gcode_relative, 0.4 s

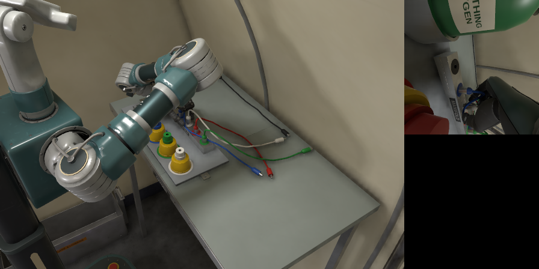R 469 3 56, 3 -72 -70, 100 0 5, 14, tips 16 25 125, 15 66 126, 7 43 74, -9 40 66, -21 39 60. Base. Camera -93 -688 794, 50 55 -67, 74 -67 0

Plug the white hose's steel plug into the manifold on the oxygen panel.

G91 G1 X0.7 Y-1.6 Z10.1 A12.3 B0.6 C0.1 S10.5
M100 (thumb) -1.0 4.0 -0.6
